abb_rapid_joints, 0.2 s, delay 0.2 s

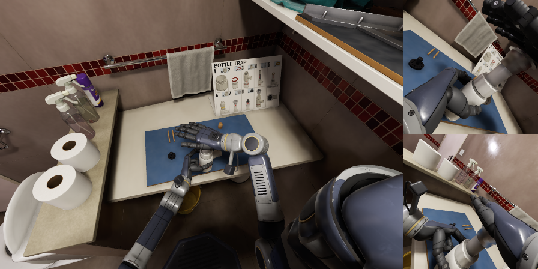R joints 60 1 -53 112 52 -73 -53, 446 -82 985, 29 35 -89, 58 68 45, 30, tips 56 104 75, 27 143 97, 4 153 102, -17 145 97, -40 123 85. L joints 21 -2 -56 73 -13 12 95, 451 -124 896, 25 -96 -14, -97 -25 0, 51, tips 15 -10 124, 23 -75 125, 6 -76 124, -10 -43 56, -22 -42 51. Torso joints 666. Base. Head -14 52. Camera 105 -18 1520, 60 -15 -79, -24 -97 0
T_ROB_R: MoveAbsJ [59.8,0.7,-53.2,111.9,51.9,-72.8,-53.4], vmax, fine, tool0;
T_ROB_R: g_MoveTo 29.8;
T_ROB_R: Set_thumb [55.6,103.6,74.7];
T_ROB_R: Set_index [26.9,143.4,96.9];
T_ROB_R: Set_middle [4.4,153.5,101.6];
T_ROB_R: Set_ring [-17.4,144.9,97.3];
T_ROB_R: Set_little [-39.9,123.1,84.9];
T_ROB_L: MoveAbsJ [21.2,-2.4,-56.4,72.8,-12.6,12.4,95.2], vmax, fine, tool0;
T_ROB_L: g_MoveTo 50.9;
T_ROB_L: Set_thumb [15.4,-9.7,124.4];
T_ROB_L: Set_index [23.5,-75.0,125.3];
T_ROB_L: Set_middle [5.7,-76.1,124.5];
T_ROB_L: Set_ring [-10.2,-42.8,55.6];
T_ROB_L: Set_little [-22.1,-42.0,50.8];
Set_torso [666.0];
Set_base [0.0,0.0,0.0];
Set_head [-14.1,52.0];

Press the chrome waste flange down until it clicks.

T_ROB_R: MoveAbsJ [60.6,-3.7,-51.2,108.2,53.1,-71.4,-61.7], vmax, fine, tool0;
T_ROB_R: g_MoveTo 29.4;
T_ROB_R: Set_thumb [55.2,103.9,74.6];
T_ROB_R: Set_index [27.2,143.6,96.3];
T_ROB_R: Set_middle [4.6,153.3,101.4];
T_ROB_R: Set_ring [-17.4,144.5,97.6];
T_ROB_R: Set_little [-39.9,123.1,85.0];
T_ROB_L: MoveAbsJ [21.3,-2.2,-56.6,72.8,-12.2,12.2,95.1], vmax, fine, tool0;
T_ROB_L: g_MoveTo 35.9;
T_ROB_L: Set_thumb [19.1,-47.8,115.4];
T_ROB_L: Set_index [21.8,-56.3,120.6];
T_ROB_L: Set_middle [4.8,-57.0,117.4];
T_ROB_L: Set_ring [-10.4,-43.0,55.3];
T_ROB_L: Set_little [-21.7,-42.1,51.0];
Set_base [0.1,0.2,0.0];
Set_head [-13.9,52.0];
